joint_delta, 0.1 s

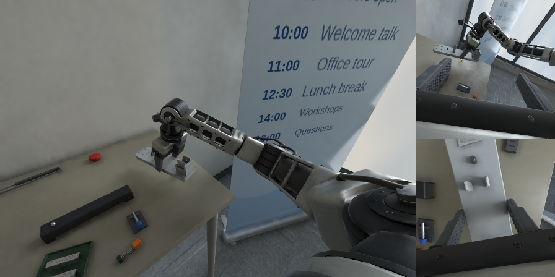R joints 56 36 -43 90 -124 95 14, 553 -222 837, 29 11 -95, 35 -94 0, 70. L joints 36 39 -8 111 -67 75 -28, 426 119 1041, 11 -98 -19, -98 -14 17, 110. Torso joints 311. Base. Camera 112 -56 1207, 67 -53 -52, -62 -78 0

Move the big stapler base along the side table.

R489459480516444506627489 L498501502503501499500500
